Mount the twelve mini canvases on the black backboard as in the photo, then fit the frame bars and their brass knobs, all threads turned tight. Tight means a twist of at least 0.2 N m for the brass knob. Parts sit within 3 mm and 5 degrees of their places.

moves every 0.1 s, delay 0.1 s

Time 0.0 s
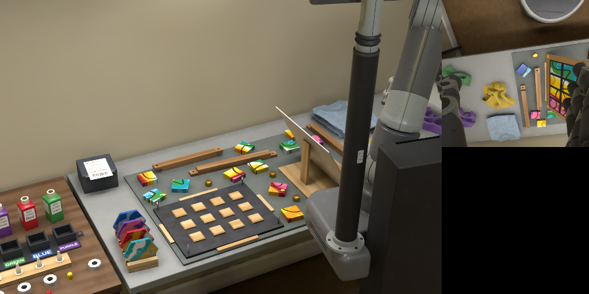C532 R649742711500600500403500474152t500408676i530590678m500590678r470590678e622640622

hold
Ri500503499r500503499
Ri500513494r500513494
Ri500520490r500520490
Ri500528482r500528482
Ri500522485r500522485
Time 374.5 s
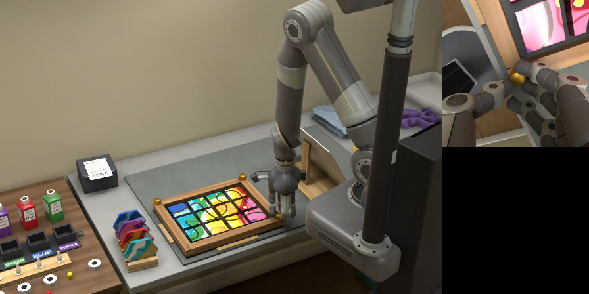C532 R547822677500600500500500600010t500486672i530508676m500519678r470498673e554658652

R500503498500534500500
R499503498500535499500t500513495i500496498m500482493
R499503498500534499500i500499499m500481492
R499504498500533499500i500502501
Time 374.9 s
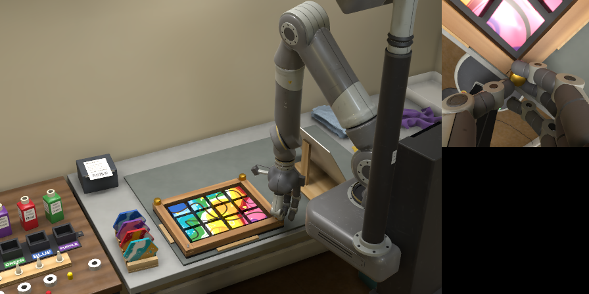C532 R546822676500600499548501588009t500487672i530502674m500520678r470498673e550658649

R499504499500529499500
R500503500501522499500i500506503m500480491
R501503500501513500500
R502503501500505500500t500509497i500509504m500478490
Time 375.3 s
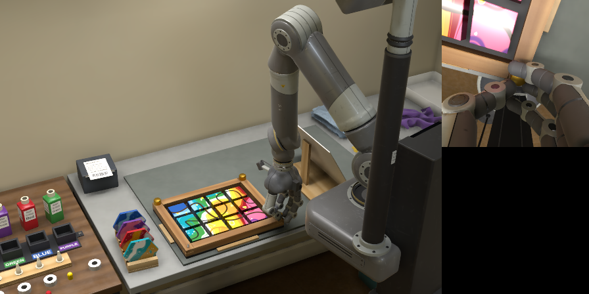C532 R545822675500600500579500561008t500490671i530498672m500520678r470498673e546659645

Re494504499
hold
hold
R502503501t500507498i500508504m500482493
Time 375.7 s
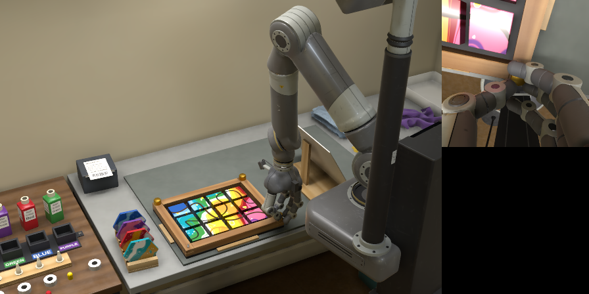C532 R545822675499600500581500558008t500490671i530498672m500520678r470498673e545659644

R502502501t500502499i500503501m500494498
R502501501t500499500i500501500m500501500r500501500
R502500501t500498500i500503500m500502500r500502500
R502499501t500497500i500504501m500503500r500504501
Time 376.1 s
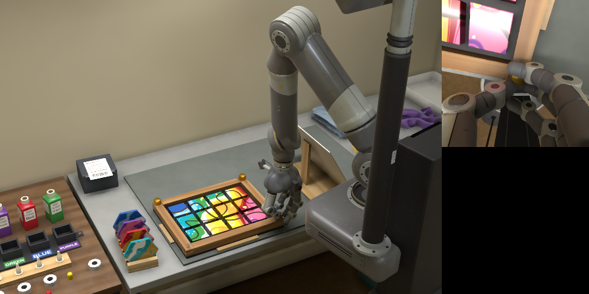C532 R545822675500600500582500558010t500489671i530498672m500522678r470498673e545659643

R502498501t500496500i500506501m500504500r500505501
Rt500483503i500528505m500512500r500522503
R502497501t500479504i500533506m500509500r500523504
R503493501t500485503i500536507m500505500r500520503
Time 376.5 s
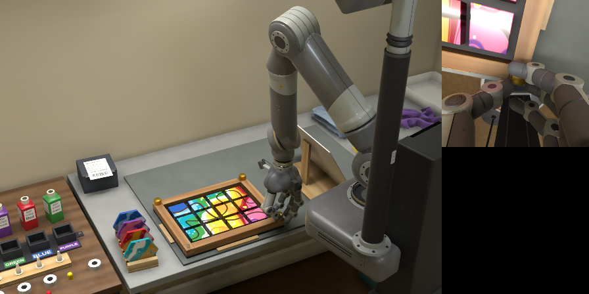C532 R545822675500600499582500558020t500483672i530500671m500527678r470505674e545659643

R503489500t500494502i500526504m500498500r500513502
R503481500t500499501i500506502
R506472501i500497501r500505501
R511463502i500494500
